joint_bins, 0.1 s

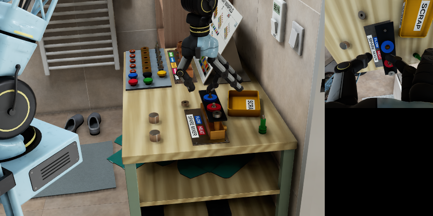R joints 8 31 -8 107 7 41 46, 678 -147 138, 1 0 -100, 42 -91 0, 36, tips 0 -31 175, 30 121 160, 0 29 178, -30 123 159. Torso joints 485. Camera -374 -780 724, 70 53 -47, 58 -82 -6

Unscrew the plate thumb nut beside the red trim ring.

131 127 121 132 134 127 142 60 128 128 128 128 129 127 128 128 128 128 128 128 128
